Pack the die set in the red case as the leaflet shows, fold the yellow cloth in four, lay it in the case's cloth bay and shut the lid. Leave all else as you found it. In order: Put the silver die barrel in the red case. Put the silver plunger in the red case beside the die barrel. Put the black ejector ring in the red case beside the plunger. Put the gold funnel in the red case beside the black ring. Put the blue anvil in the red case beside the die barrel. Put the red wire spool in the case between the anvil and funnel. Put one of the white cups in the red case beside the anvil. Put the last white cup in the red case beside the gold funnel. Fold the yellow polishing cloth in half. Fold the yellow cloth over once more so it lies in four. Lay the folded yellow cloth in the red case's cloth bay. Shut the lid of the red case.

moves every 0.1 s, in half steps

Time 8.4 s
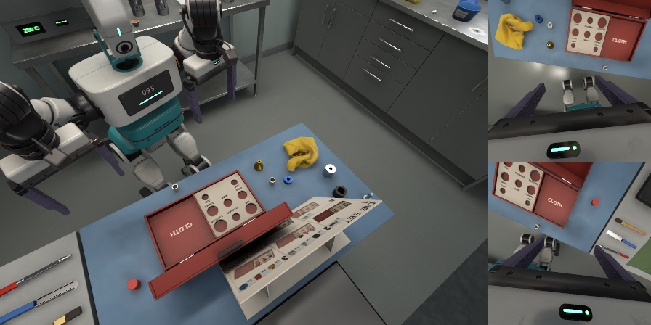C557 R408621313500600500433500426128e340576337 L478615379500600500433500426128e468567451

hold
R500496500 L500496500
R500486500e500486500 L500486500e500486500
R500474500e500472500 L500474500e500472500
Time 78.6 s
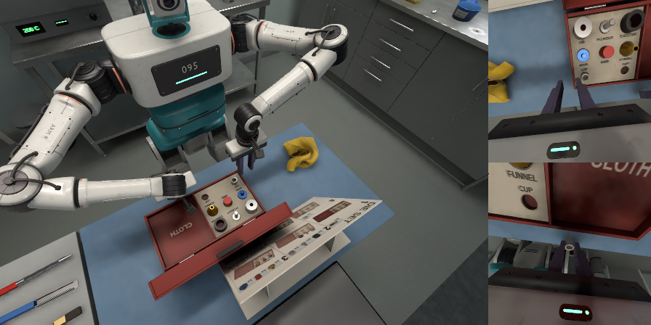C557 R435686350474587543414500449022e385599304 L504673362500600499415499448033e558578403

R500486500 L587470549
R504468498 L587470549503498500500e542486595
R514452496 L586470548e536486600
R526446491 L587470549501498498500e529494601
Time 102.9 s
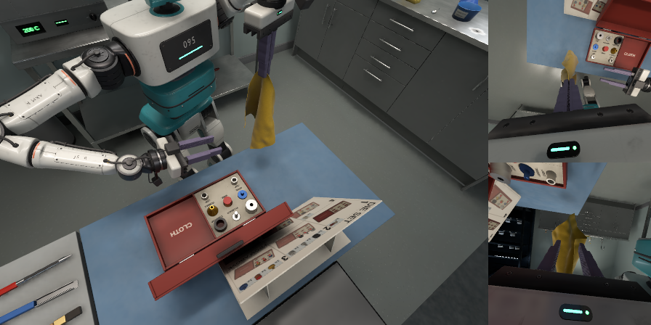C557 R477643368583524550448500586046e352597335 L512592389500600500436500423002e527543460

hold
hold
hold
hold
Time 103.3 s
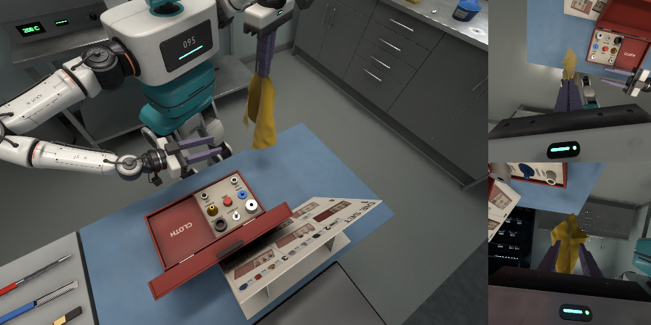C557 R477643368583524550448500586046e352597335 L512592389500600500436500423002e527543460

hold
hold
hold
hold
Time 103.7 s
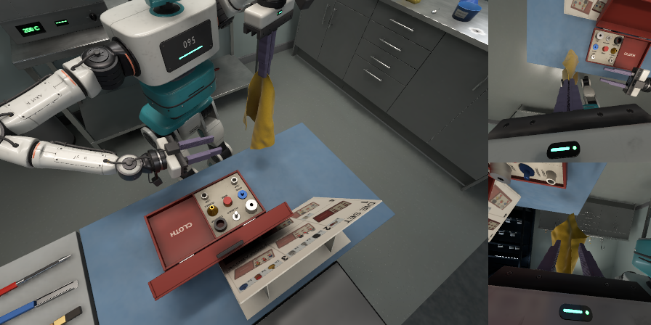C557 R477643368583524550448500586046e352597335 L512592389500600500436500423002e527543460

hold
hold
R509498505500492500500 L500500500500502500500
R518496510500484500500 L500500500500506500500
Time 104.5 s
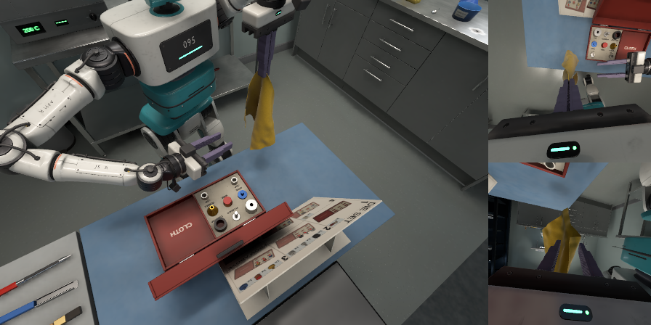C557 R484642371570524568430500572046e369601326 L512592389500600500429500429002e528544460

R540492521500462500500 L500500500499520502500
R540492521500462500500 L500500500500516500500
R538492520500464500500 L500500500500512500500
R537492516498466499500 L500500500500508500500
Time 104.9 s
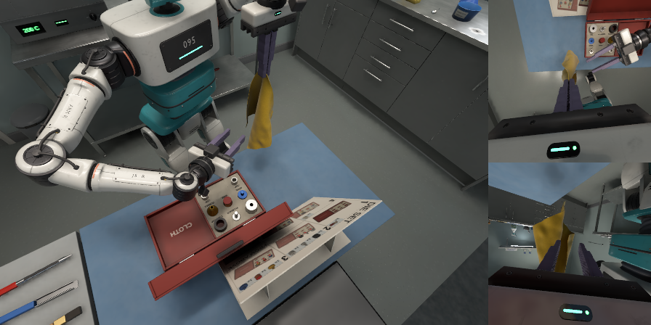C557 R494640376544524587411500545046e393602320 L512592389500600500420500440002e528545460

R529494512498472499500 L500500500500504500500
R521496510500480500500 L500500500
R509498505500490500500
hold
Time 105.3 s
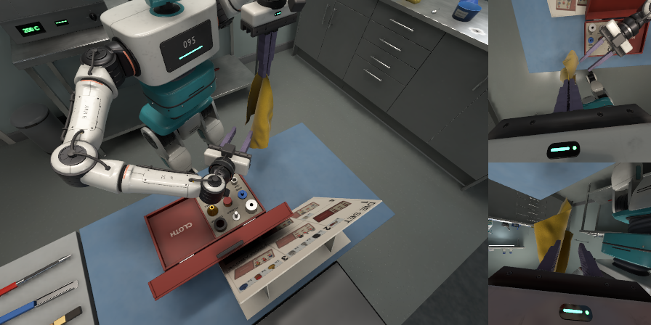C557 R498639378529524593405500530046e407602321 L512592389500600500419500442002e529545460

R500500500
hold
hold
hold
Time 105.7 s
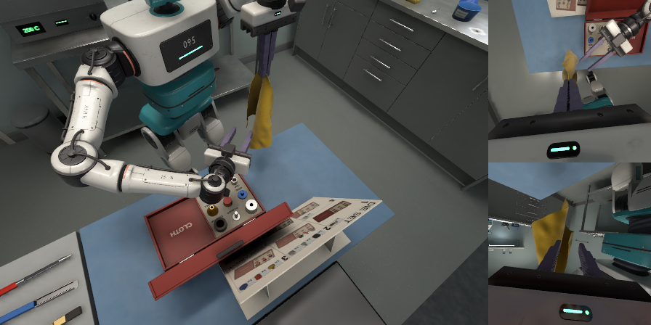C557 R499639378529524593405500530046e407602321 L512592389500600500419500442002e529545460

hold
hold
hold
hold
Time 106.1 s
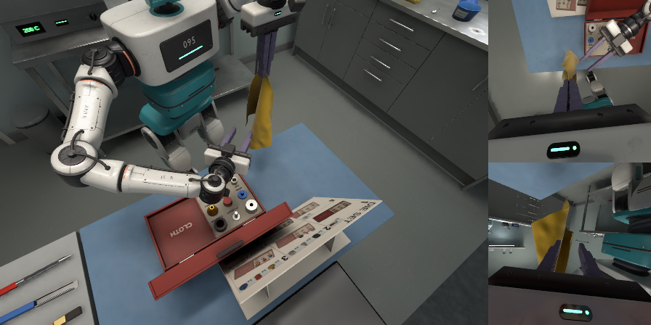C557 R498639378529524593405500530046e406602321 L512592389500600500419500442002e529545460

hold
hold
hold
hold
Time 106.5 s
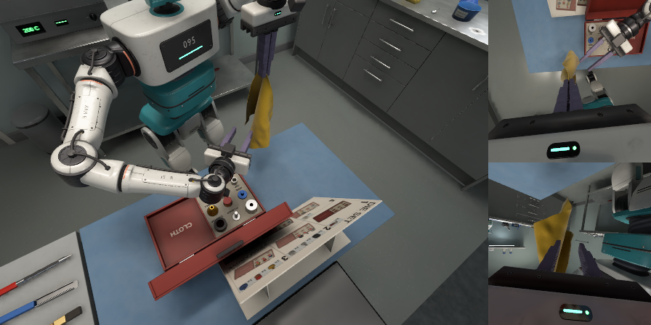C557 R498639378529524593405500530046e406602321 L512592389500600500419500442002e529545460

hold
hold
hold
hold
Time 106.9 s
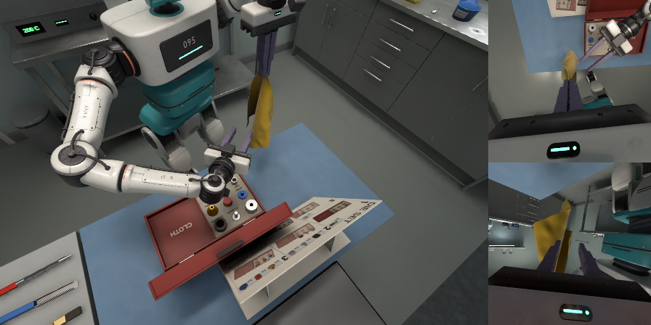C557 R498639378529524593405500530046e406602321 L512592389500600500419500442002e529545460

hold
hold
hold
hold
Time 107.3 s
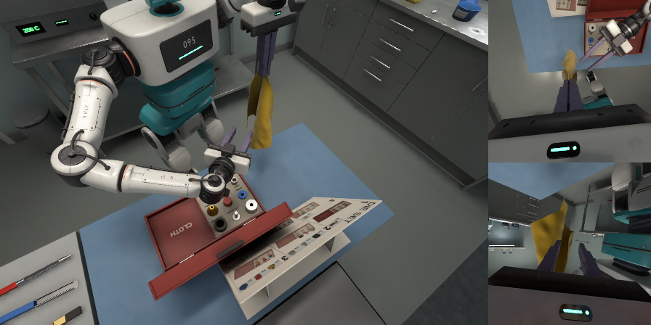C557 R498639378529524593405500530046e406602321 L512592389500600500419500442002e529545460

hold
hold
hold
hold
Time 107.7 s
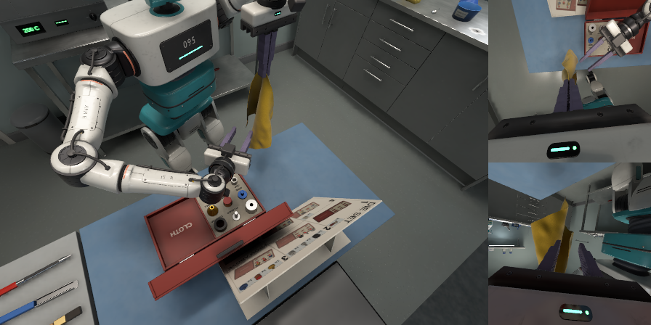C557 R498639378529524593405500530046e406602321 L512592389500600500419500442002e529545460

hold
hold
hold
hold
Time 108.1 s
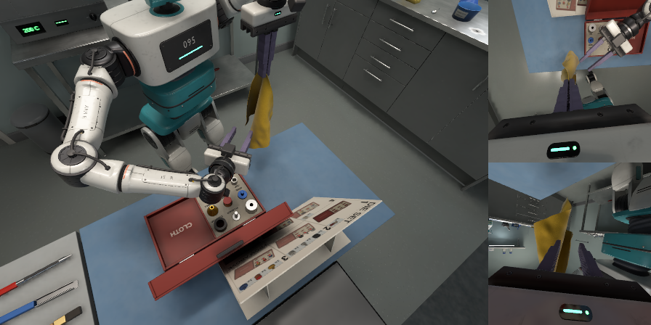C557 R498639378529524593405500530046e406602321 L512592389500600500419500442002e529545460

hold
hold
R498504517500500500490
R498508536
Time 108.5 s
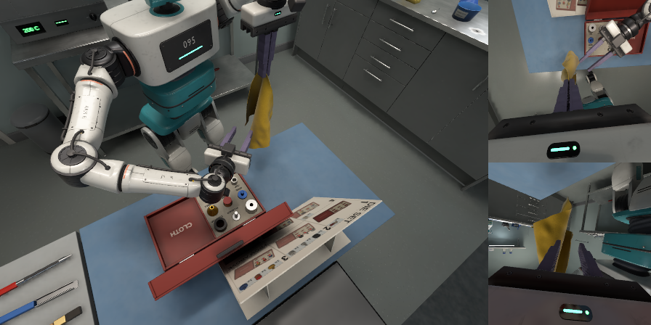C557 R498639380529524593405500530046e406603321 L512592389500600500419500442002e529545460

R498510546e503498500
R500508545
R504508538
R507508532
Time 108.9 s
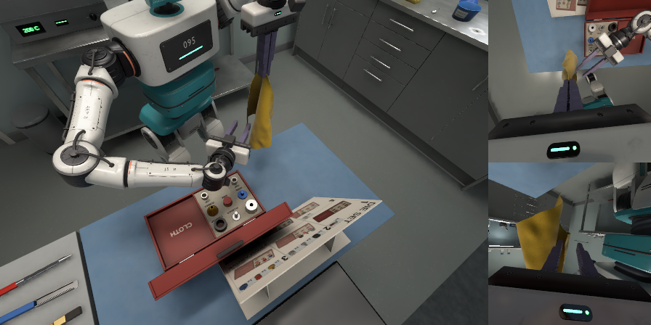C557 R499641389529524593405500530036e407603321 L512592389500600500419500442002e528545460

R508508528
R508508528
R509506526
R507504522
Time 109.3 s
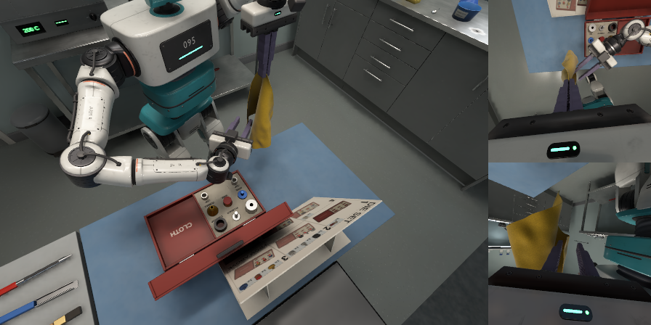C557 R500643396529524593405500530036e410604321 L512592389500600500419500442002e528545460

R502504513
R502502504
hold
R500500500500500500464
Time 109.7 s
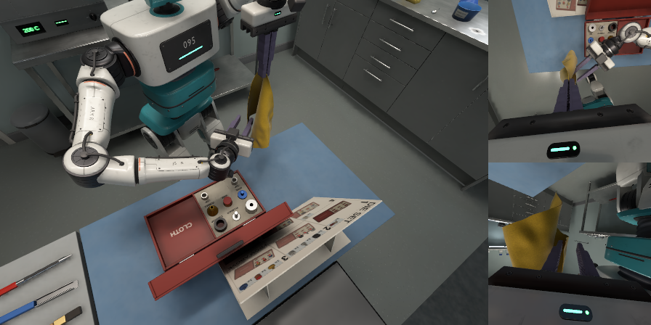C557 R501643397529524593405500530036e411605321 L512592389500600500419500442002e528545460

hold
hold
hold
hold
